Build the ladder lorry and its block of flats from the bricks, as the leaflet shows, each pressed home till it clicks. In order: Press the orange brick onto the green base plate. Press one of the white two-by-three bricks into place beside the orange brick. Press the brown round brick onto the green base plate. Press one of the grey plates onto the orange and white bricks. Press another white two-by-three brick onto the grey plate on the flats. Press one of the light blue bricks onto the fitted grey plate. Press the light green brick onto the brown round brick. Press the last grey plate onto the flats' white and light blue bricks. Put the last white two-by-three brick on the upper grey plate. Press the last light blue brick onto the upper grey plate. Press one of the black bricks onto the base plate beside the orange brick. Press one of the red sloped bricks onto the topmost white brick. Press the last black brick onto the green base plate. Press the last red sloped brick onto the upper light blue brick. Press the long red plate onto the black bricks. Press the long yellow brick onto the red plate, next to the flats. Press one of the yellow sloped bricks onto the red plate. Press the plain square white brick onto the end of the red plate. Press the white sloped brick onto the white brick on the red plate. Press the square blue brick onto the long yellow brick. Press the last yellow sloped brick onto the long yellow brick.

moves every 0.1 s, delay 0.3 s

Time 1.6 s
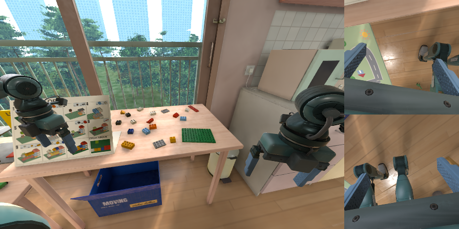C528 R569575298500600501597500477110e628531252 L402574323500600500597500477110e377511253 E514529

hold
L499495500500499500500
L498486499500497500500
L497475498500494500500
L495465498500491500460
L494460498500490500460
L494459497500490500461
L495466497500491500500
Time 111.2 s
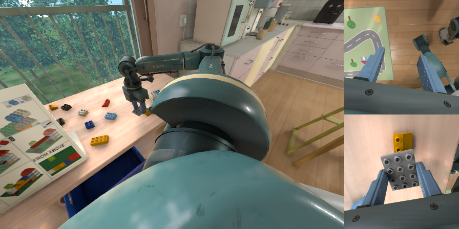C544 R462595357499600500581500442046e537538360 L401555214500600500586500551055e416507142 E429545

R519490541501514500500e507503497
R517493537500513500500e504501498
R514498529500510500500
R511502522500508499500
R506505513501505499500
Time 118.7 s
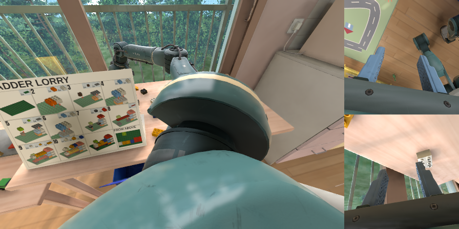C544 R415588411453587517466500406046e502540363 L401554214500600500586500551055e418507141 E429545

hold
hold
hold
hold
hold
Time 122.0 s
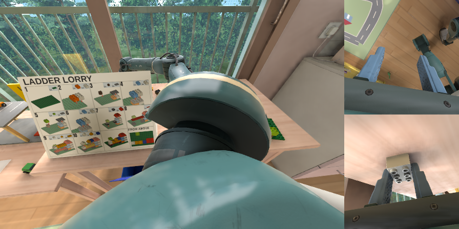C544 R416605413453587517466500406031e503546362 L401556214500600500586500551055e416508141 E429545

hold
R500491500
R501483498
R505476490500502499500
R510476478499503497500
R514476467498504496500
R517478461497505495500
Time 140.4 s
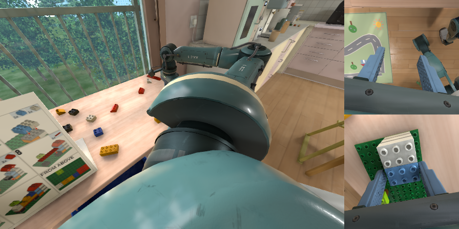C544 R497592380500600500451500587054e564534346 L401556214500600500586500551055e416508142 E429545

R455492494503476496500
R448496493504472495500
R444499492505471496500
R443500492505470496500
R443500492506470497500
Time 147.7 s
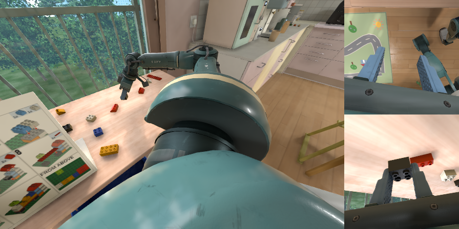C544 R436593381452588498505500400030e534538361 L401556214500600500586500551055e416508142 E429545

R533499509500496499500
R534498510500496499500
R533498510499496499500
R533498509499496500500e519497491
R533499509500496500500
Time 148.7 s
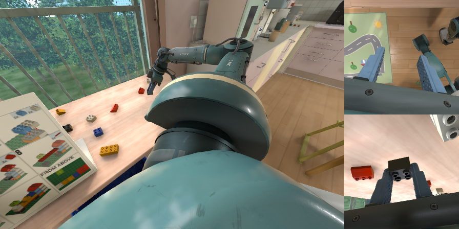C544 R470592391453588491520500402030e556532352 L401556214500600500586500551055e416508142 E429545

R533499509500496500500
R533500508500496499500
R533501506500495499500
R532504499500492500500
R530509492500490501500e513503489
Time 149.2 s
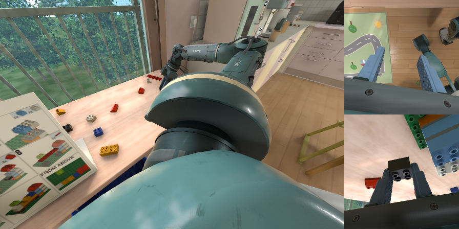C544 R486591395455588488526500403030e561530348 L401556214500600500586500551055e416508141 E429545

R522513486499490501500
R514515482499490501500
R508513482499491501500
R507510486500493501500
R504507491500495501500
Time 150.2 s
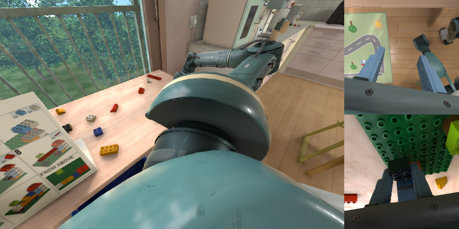C544 R503599387457587476549501413030e569531341 L401555214500600500586500551055e416508142 E429545

hold
R500501500
hold
hold
hold
R496502498499499501500
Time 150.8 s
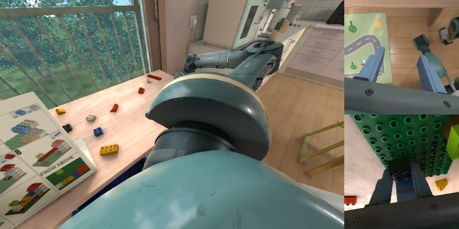C544 R503601387457587476549501413030e569531341 L401555214500600500586500551055e416508142 E429545

R494503497498499501500
R495504497
R498503499
R500503499
R500504500
R500506500
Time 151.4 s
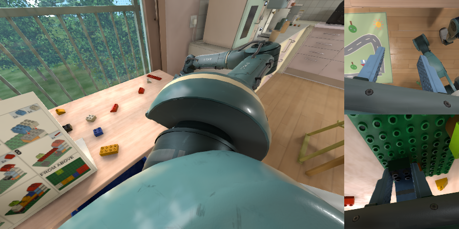C544 R501602385456586474550499413030e568531342 L401555214500600500586500551055e416508142 E429545

R500509500
R500512500
R500513500
R500514500
hold
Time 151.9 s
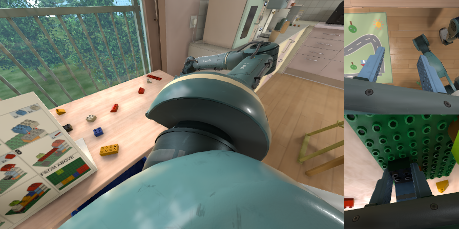C544 R501603386455586475550500413030e568532343 L401556214500600500586500551055e416508142 E429545

hold
R500507500
R500502500500500500510
R500501500500500500508
hold
hold
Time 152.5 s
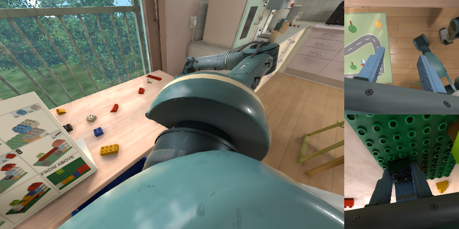C544 R501603386456586475550501413030e568531342 L401556214500600500586500551055e416508142 E429545

hold
hold
R500490500
R500479500
R500466500e506497494
R499457500500500500524
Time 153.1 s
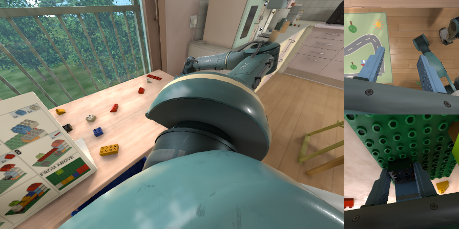C544 R501603385456586475550500413038e568531342 L401555214500600500586500551055e416508142 E429545

R494450499500501500500
R487450497500502498500
R470462495502504495500
R455479492503507492500
R445494490504508491500e476498521
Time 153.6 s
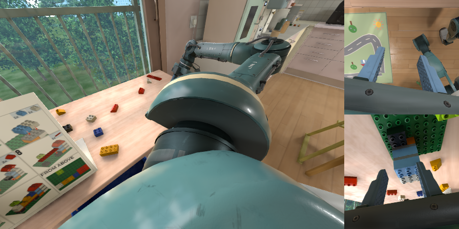C544 R499580385456587476549501413056e570528340 L401556214500600500586500551055e416508142 E429545

R444503489504509491500e470505525
R444510489504509491500
R445513490504509491500
R445515490503509491500
R445517490503509491500
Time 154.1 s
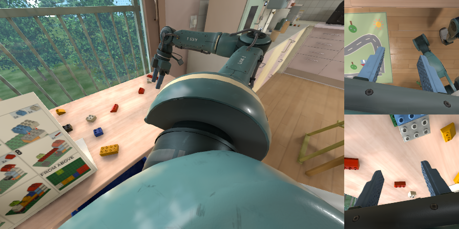C544 R476576380467593487537500407062e560526348 L401556214500600500586500551055e416508142 E429545

R446518490503509490500
R447518490503509490500
R447519490502508490500e434528508
R448520490502508491500e432520502
R453519491502507492500e440517496
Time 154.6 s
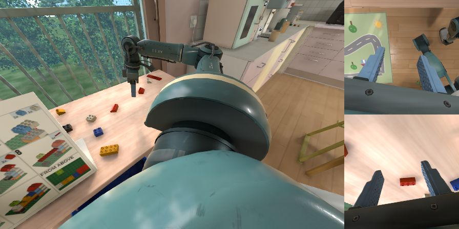C544 R448584375482598496522500402062e534538361 L401556214500600500586500551055e416508141 E429545

R461518492501506493500e448512493
R471517494501505494500e461508492
R479514496501503496500e472506493
R489510498e486504496
R495506500500501500500e495503498
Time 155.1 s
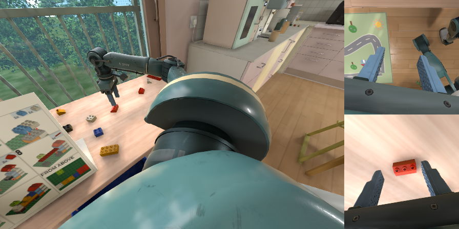C544 R424594371498600499509500400062e501549361 L401556214500600500586500551055e416508141 E429545

R498502500
hold
hold
hold
R501505500
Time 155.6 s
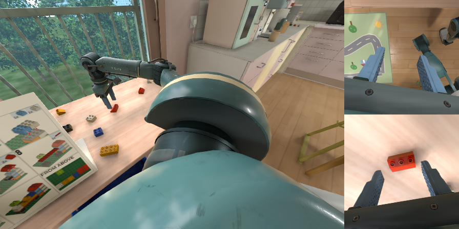C544 R419598370500600500506500400062e493551359 L401556214500600500586500551055e416508142 E429545

R501509500
R500514500
R500515500
R500514499
R500511500
R500507500
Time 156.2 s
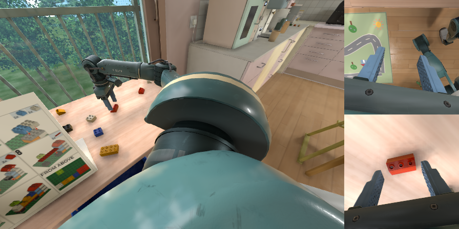C544 R419601370500600500507500400062e494552359 L401556214500600500586500551055e416508142 E429545

R500505500
hold
hold
R500500500500499500460
R500500500500499500460
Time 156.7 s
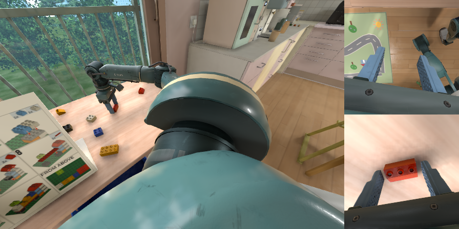C544 R419606370500600500507500400062e494554359 L401556214500600500586500551055e416508141 E429545

R500500500500500500460
R500500500500500500460
R500500500500500500490
R500500500500500500490
R500500500500500500490
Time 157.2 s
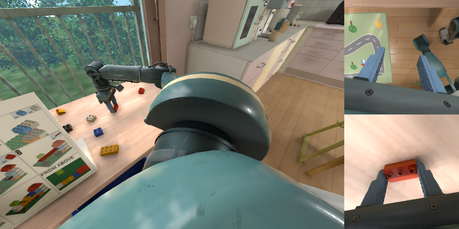C544 R419606370500600500507500400047e494554359 L401556214500600500586500551055e416508141 E429545

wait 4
R500490500
R502481500
R516476502500497500500
R532478503500494499500
R546480504500492499500
R551482504499491499500
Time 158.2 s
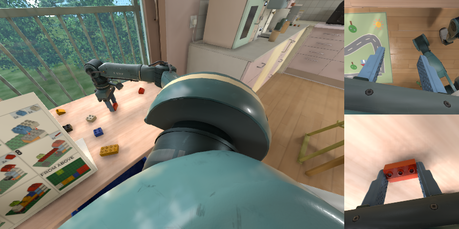C544 R420603370500600500507500400046e494552359 L401556214500600500586500551055e416508141 E429545

R554482505499490500500
R555482505499490500500
R556483505500490499500
R555484505500490499500
R556485505499490499500
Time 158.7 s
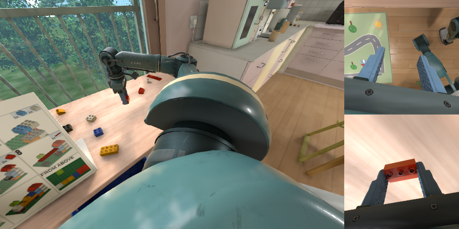C544 R445591372500600501523501403046e522543363 L401556214500600500586500551055e416508141 E429545

R556485506499490499500
R551488505500490499500
R546491504500491500500e539483479
R538495503500493500500e531488481
R529499503500495500500
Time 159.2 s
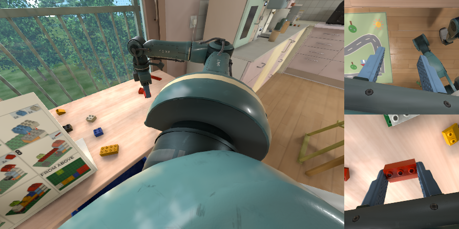C544 R474583375501600501541500409046e548530356 L401556214500600500586500551055e416508141 E429545

R517503502500497499500
R509505501
R503506501
R501506500
R500504500
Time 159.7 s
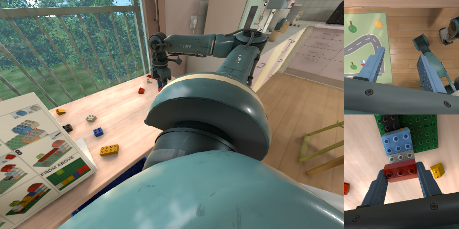C544 R489582376501600501550500413046e558526349 L401556214500600500586500551055e416508142 E429545

R500503500500499500500
hold
hold
hold
R501501501500501501500
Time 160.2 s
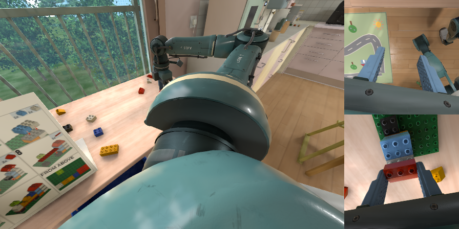C544 R490585376502600501550500414046e559525349 L401556214500600500586500551055e416508141 E429545

R501502501
R501503501
R500503500
R500504500
R500504500
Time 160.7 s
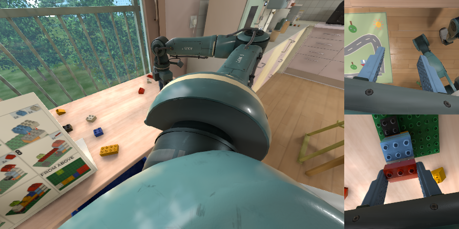C544 R490585377501600501550501413046e559525348 L401556214500600500586500551055e416508141 E429545

R500507500
R500510500
R501513500
R501514500
hold
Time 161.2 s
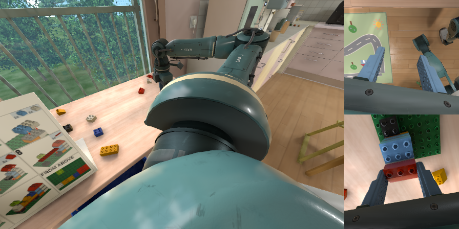C544 R490588377501600502550501413046e559525349 L401556214500600500586500551055e416508142 E429545

R500514500
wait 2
R500507500500500500500
R501502500500500500510
R500500500500500500508
R500500500
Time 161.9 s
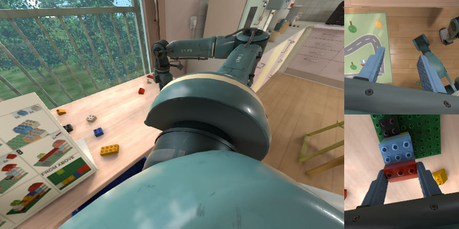C544 R490588377500600501550501413046e559525349 L401556214500600500586500551055e416508142 E429545

hold
hold
hold
R500490500
R497482499
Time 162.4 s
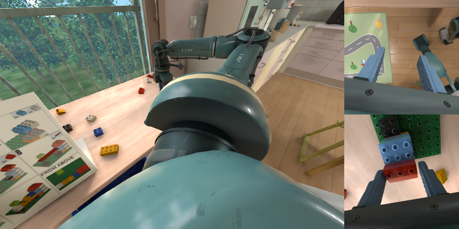C544 R490588377500600501550501413054e559525348 L401556214500600500586500551055e416508142 E429545

R484482494499499501500
R469488488499499502492
R455496483498498502500
R448502480498498503500
R444505479498497503500
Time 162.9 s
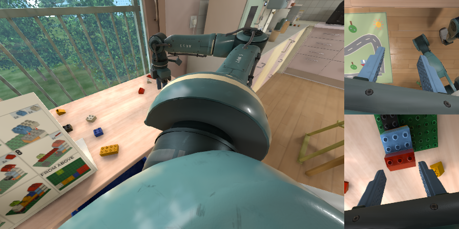C544 R484581374499600500550501414050e556526351 L401556214500600500586500551055e416508141 E429545

R444506479498497503500
R444506479498498503500
R444507479498498504500
R444506479498497504500
R444507479498497503500e449518504
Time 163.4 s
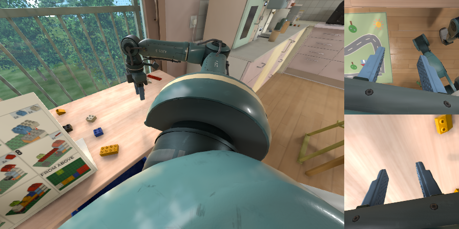C544 R456583363494600496554500416046e534538361 L401556214500600500586500551055e416508141 E429545

R445507479498498503500
R446507479498498504500
R445508479498498504500
R445508479498497503500
R444508478498497503500
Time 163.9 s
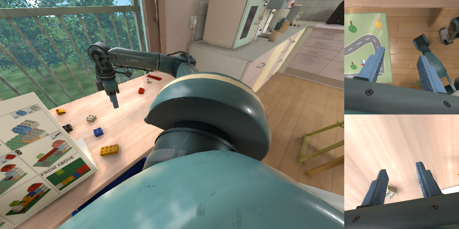C544 R430586353489599492557500418046e512546363 L401556214500600500586500551055e416508142 E429545

R445508479499498504500
R446509480499498504500
R446510480498497504500
R451511482498498503500
R458511485499498503500
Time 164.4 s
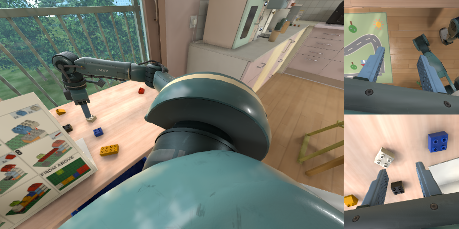C544 R398590341484598488561500421046e481552354 L401556214500600500586500551055e416508141 E429545

R468510489499499503500
R477510493499499502500
R487508497
R494505498
R498503500
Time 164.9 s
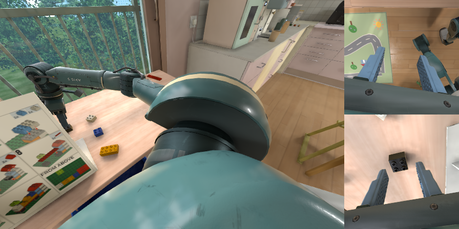C544 R379596333481597484564500423046e464553342 L401556214500600500586500551055e416508142 E429545

hold
hold
hold
R500504500
R500508499
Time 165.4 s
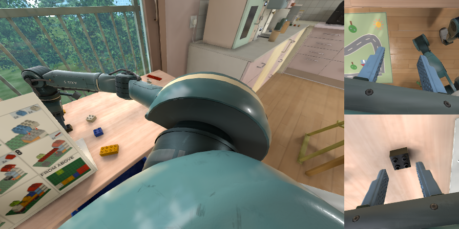C544 R377598333480597484564500423046e462553341 L401556214500600500586500551055e416508142 E429545

R500513499
R500514500
R500514500
R500511500
R500507500
R500505500
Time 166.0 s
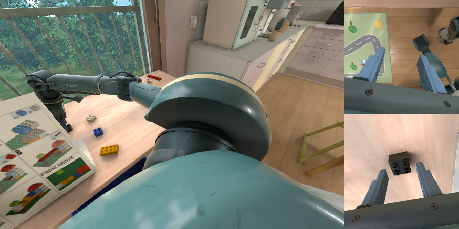C544 R377602333480597484564500423046e463555340 L401556214500600500586500551055e416508141 E429545

hold
hold
R501500501500500500460
R501500501500500500460
R500500500500500500460
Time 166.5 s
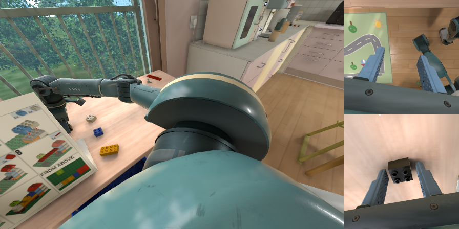C544 R377606333480597484564500423046e463557340 L401556214500600500586500551055e416508141 E429545

R500500500500500500465
R500500500
hold
hold
hold
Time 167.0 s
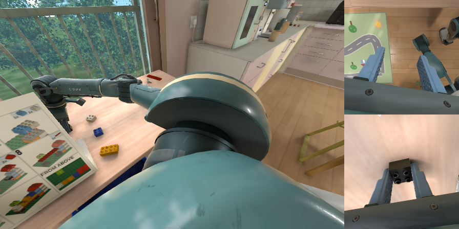C544 R377606333480597484564500423030e463557340 L401556214500600500586500551055e416508141 E429545

R500491500
R500480500
R499467500
R500459499
R503451499500498500500
R508449499500495500500
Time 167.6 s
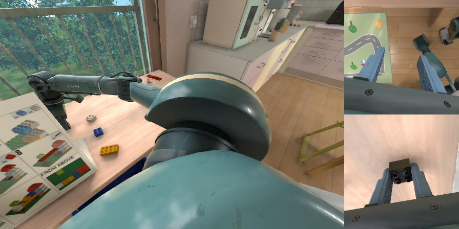C544 R377598333480597484564500423030e463554341 L401556214500600500586500551055e416508141 E429545

R521453497501489499500
R536462495502482498500
R547472494502477497500
R552480493502474497500
R555486493502472497500e534492522
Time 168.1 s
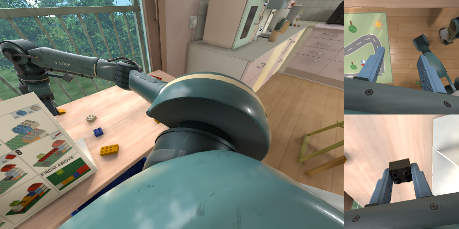C544 R383576332482597483572501430030e464545344 L401556214500600500586500551055e416508142 E429545

R557491493503472497500e538487522
R558494493503472498500e540488520
R558497492503471498500e538494516
R557499492502471498500e537499513
R556502492502472499500e538500511
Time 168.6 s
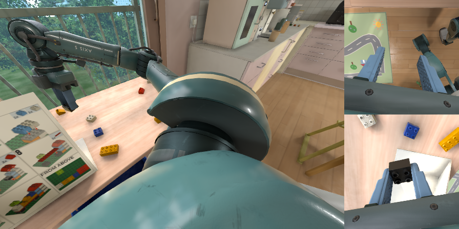C544 R411567329494598484596501471030e480541355 L401556214500600500586500551055e416508141 E429545

R552507493503475499500
R544512494502478499500
R533516495501483499500
R522518497501489500500
R511515499501495500500
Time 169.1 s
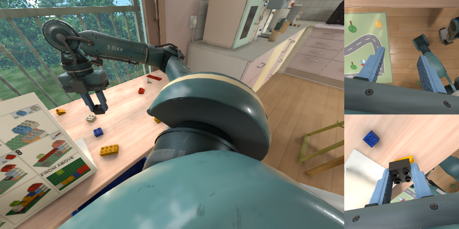C544 R441569325502599490598500522030e503540362 L401556214500600500586500551055e416508141 E429545

R504510499500498500500
R500505500
R500502500
hold
hold
